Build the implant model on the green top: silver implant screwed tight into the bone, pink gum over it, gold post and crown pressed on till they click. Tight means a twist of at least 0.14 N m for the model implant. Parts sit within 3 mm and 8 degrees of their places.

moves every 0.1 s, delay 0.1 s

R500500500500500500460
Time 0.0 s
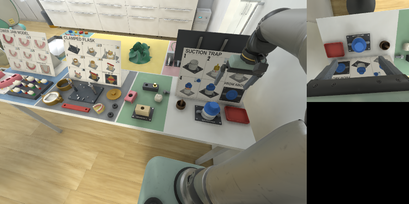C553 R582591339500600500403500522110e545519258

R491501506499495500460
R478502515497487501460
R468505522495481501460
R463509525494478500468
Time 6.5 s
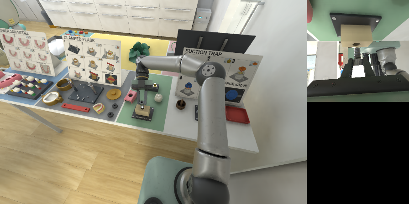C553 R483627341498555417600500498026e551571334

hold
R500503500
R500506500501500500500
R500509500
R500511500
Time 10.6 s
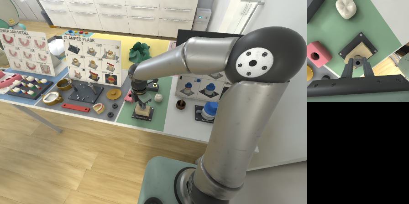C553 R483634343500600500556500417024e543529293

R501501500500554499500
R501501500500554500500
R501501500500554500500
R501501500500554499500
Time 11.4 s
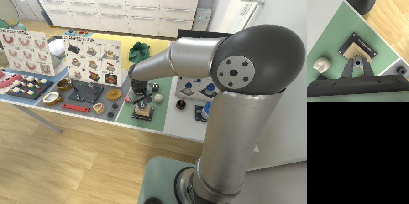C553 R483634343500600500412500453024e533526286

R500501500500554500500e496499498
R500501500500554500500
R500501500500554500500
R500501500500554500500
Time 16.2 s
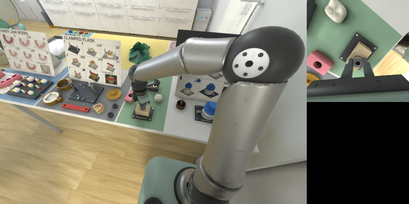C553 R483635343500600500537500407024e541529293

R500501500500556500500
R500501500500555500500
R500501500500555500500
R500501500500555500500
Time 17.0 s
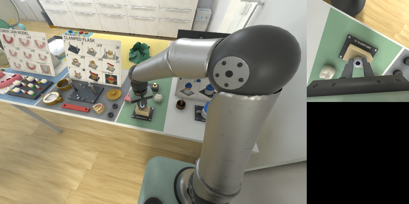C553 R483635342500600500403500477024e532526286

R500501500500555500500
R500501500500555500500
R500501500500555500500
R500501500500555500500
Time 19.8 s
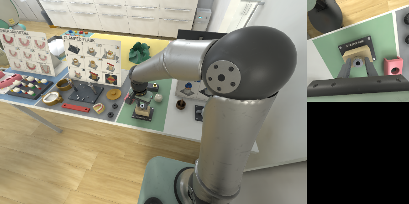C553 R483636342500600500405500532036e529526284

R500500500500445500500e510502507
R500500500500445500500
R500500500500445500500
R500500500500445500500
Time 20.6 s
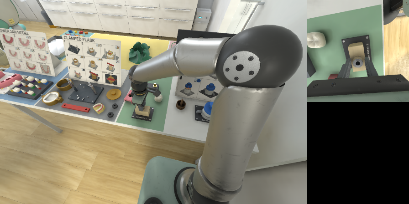C553 R483636342500600500482500402036e537528289

R500500500500445500500
R500500500500445500500e515506512
R500501500500449500477
R501500500500469500500
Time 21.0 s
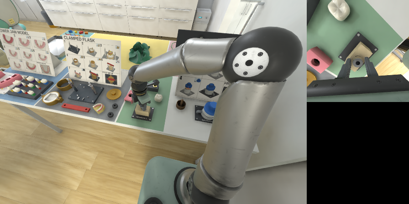C553 R483636343500600500561500421031e542530294

R500500500500489500500
hold
R500500500500504500500
R500500499500524500500
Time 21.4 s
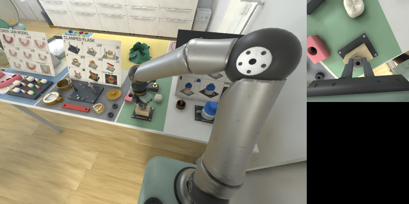C553 R483636343500600500575500434024e545531296

R500501499500546500500
R500501500500554500500
R500501500500555500500
R500501500500555500500
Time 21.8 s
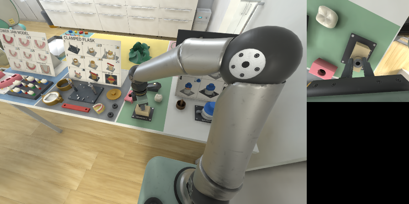C553 R483636343500600500516500401024e540529292

R500501500500555500500
R500501500500556500500
R500501500500555500500
R500501500500555500500
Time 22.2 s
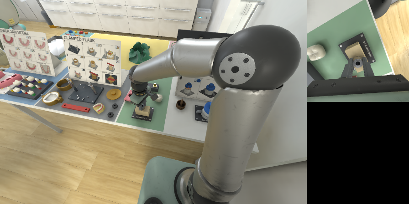C553 R483636342500600500436500423024e535527288

R500501500500555500500
R500501500500555500500
R500501501500555500500
R500501501500556500500
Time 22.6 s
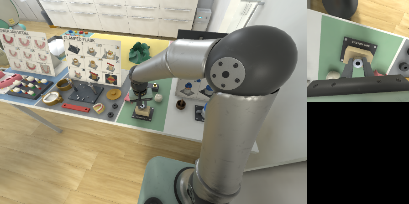C553 R483636342500600500400500498024e531526286

R500501501500556500500
R500501501500555500500
R501501501500555500500
R501501501500555500500
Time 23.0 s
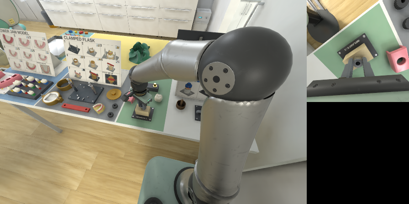C553 R483636342500600500433500574024e527526283

R501501500500555500500
R501501500500555500500
R501501500500556500500
R501501500500556500500e497500498
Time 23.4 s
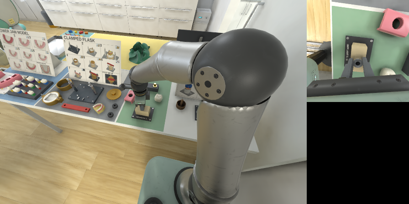C553 R483636343499600500512500599024e524526281

R501501500500551500500
R501501500500531500500
R501501500500510500500
hold
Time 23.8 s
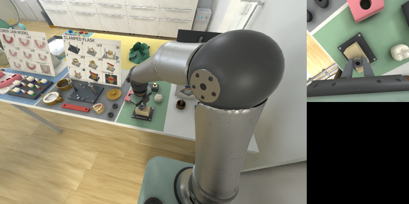C553 R483637343500600500566500575024e523526280

hold
R501501500500500500512
hold
hold
hold
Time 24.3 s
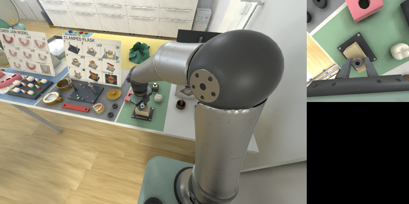C553 R483637343500600500567500574036e523526280

R500500500500487500500
R500500500500464500500
R499500499500449500500
R500500500500445500500
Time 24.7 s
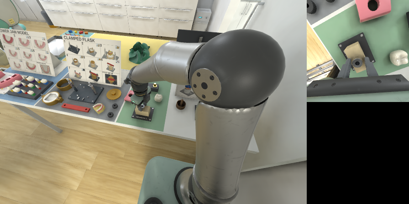C553 R483637343500600500545500589036e524526281

R500500500500445500500
R500500500500445500500
R500500500500445500500
R500500500500445500500
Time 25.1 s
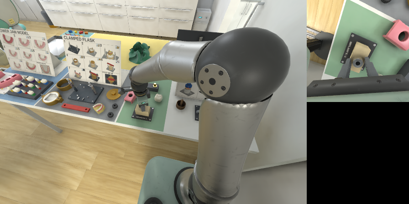C553 R483637343500600500462500593036e526526283

R500500500500445500500
R500500500500445500500
R500500500500445500500
R500500500500445500500
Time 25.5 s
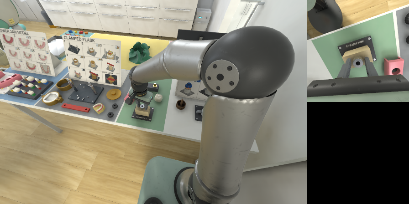C553 R483637342500600500405500532036e529526284

R500500500500445500500
R500500500500445500500e510502508
R500500500500445500500
R500500500500445500500
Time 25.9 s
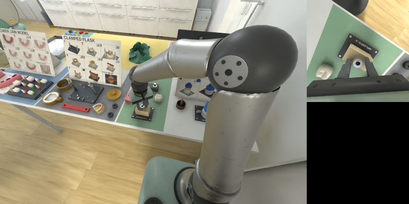C553 R483637342500600500414500450036e533527287

R500500500500444500500
R500500500500444500500
R500500500500445500500
R500500500500446500500
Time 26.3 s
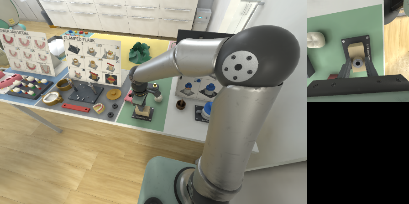C553 R483637342500600500482500402036e537528290

R500500500500445500500e515506511
R500500500500445500500
R500500501500458500496
R500500500500480500500
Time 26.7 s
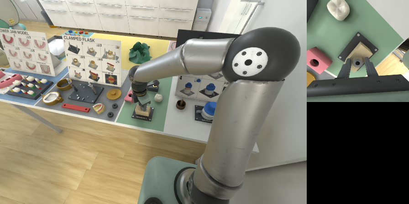C553 R483637342500600500562499422036e543530295

R500500500500495500496
hold
R500501500500501500496
hold
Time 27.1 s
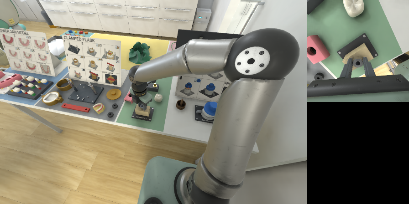C553 R483637343500600500575500434028e545531296

R500500500500500500496
hold
R500500500500513500496
R500501500500535500500
R500501500500549500500
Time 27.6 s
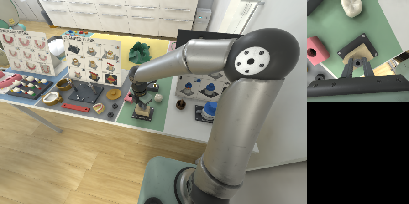C553 R483637343500600500569500428025e544531296

R500501500500553500500
R500501500500554500500
R500501500500554500500
R500501500500554500500
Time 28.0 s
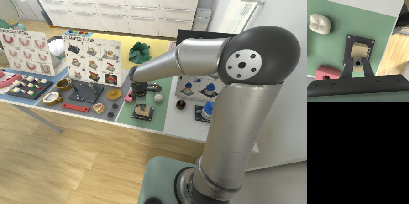C553 R483637343500600500497500400025e538528291

R500501500500554500500
R500501500500554500500
R500501500500554500500
R500501500500554500500
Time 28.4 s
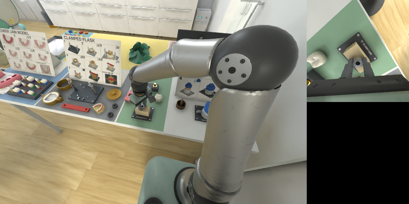C553 R483637342500600500424500435025e533527288

R500501500500554500500
R500501500500554500500
R500501500500554500500
R500501500500554500500
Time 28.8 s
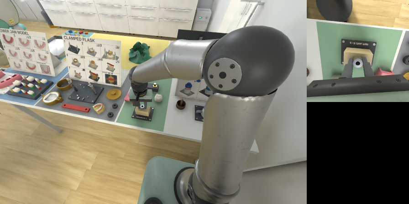C553 R483637342500600500401500513025e529526285

R500501500500554500500
R500501500500554500500
R500501500500554500500
R500501500500554500500
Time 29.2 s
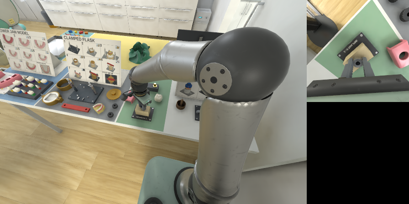C553 R483637342500600500444500583025e526526283

R501501500500554500500
R501501500500550500500
R501501500500544500500
R500501500500538500500
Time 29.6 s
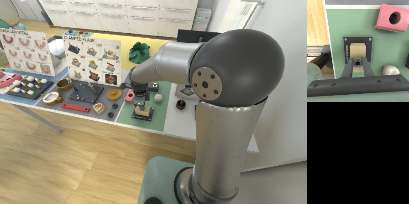C553 R483637343500600500521500598025e523526281

R500501500500533500500
R500501500500524500500e500500501
R500500500500512500500
hold
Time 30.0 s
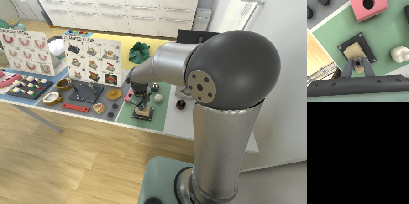C553 R483637343500600500564500577027e522526281

R500500500500501500505
R500500500500500500500
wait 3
R500500500500500500518
hold
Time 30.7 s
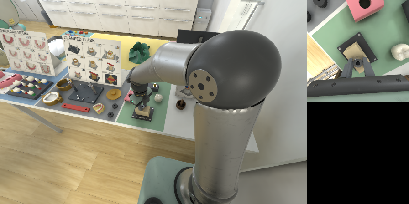C553 R483637342500600500566500575026e522526281

hold
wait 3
R500488501500496500534
R498477503500489500500
R491477512500474500500
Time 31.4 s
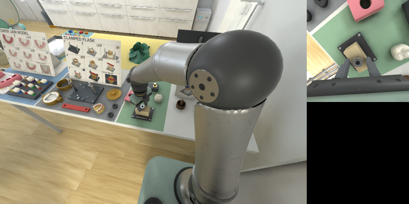C553 R483635343500600500564500577053e523525280

R484484522500461499500
R480492527500455500500
R479496528500454500500
R479501528500454500500
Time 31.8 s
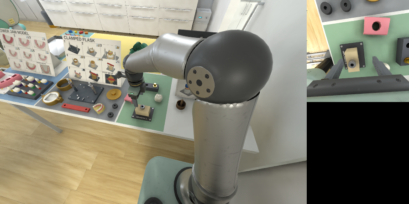C553 R477628351500600500516500599078e522527285

R479504528500454500500
R479507528500454500500
R480511527500454500500
R483517523500456501500
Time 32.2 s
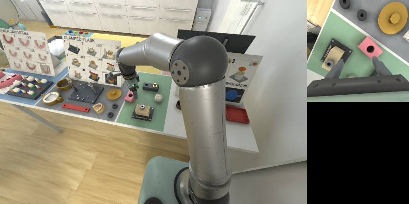C553 R467629364500600500448500585078e518535298

R487520518501460501500
R492520510501472500500
R497517503500485500500
R499509500500494500500
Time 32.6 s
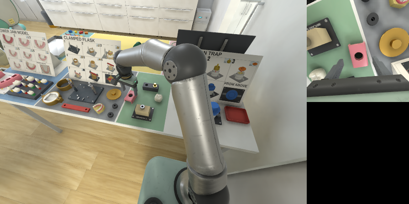C553 R461637371500600500409500542078e516543309

hold
hold
hold
R500508501500500501500
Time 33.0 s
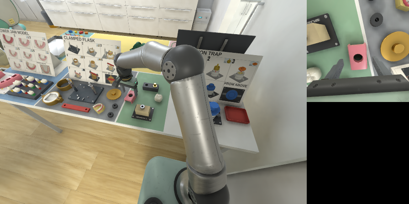C553 R461640371500600500407500537078e516544310

R500516501500499501500
R500519501e500507508
R500518500e500507508
R501514501
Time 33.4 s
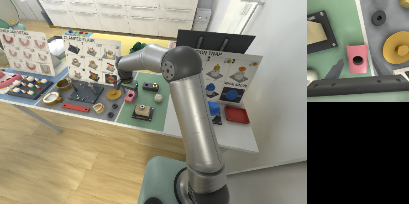C553 R461645372499600500407499537078e516546312

R500509500
hold
R500501500
R500500500500500500464
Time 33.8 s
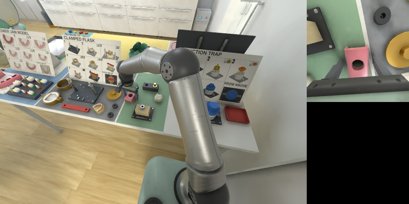C553 R461650372499600500407499537078e516548313

hold
hold
hold
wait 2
R502484499500509500500
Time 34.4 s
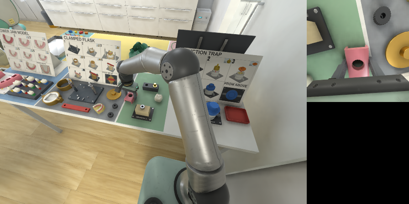C553 R461650372499600500407499537055e516548313

R504468496500519500500
R510459486500530500500
R516460476500540500500
R523466468500544500500
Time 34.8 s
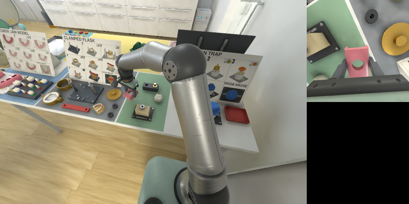C553 R464638369499600500421499561055e517541306

R528475463499544500500
R530485461499544500500
R530493461500542499500
R524504468499536499500
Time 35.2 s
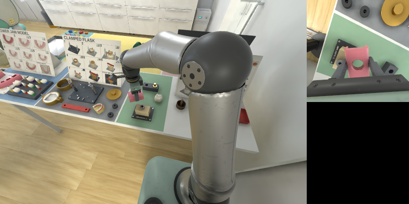C553 R475627353499600501478499597055e523528287

R517512477499528500500
R509517489500516500500
R503516496500506500500
R500510500
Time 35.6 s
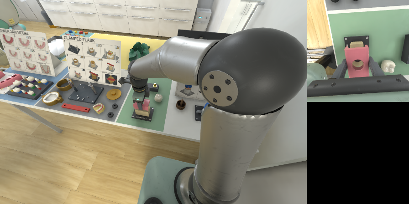C553 R483631343499600501520499598055e525524278

hold
hold
R500503500
R500507499
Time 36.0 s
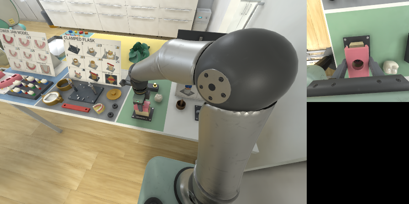C553 R483633343500600500521500598055e525525279

R500509500
R500508500
R500504500
hold
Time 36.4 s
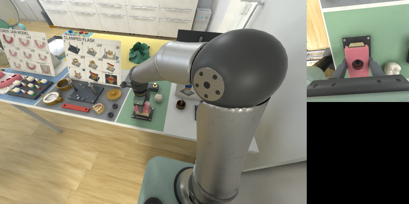C553 R483637342500600500521500598055e524526281

hold
R500504500
R500508500
R500508500
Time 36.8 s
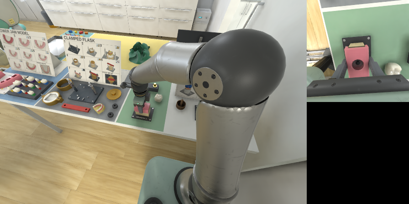C553 R483638343500600500521500598055e524526281

R500506500
R500504500
R500502500500500500517
hold
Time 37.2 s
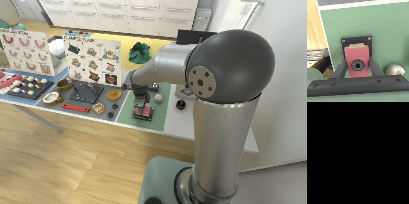C553 R483641343500600500521500598055e523527283

hold
hold
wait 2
R500487500
R501475503500500500468
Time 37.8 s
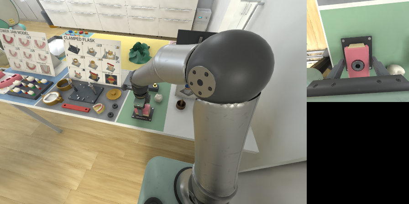C553 R483640342500600500521500598072e523527283

R506473515
R511478531
R515487542
R517494547
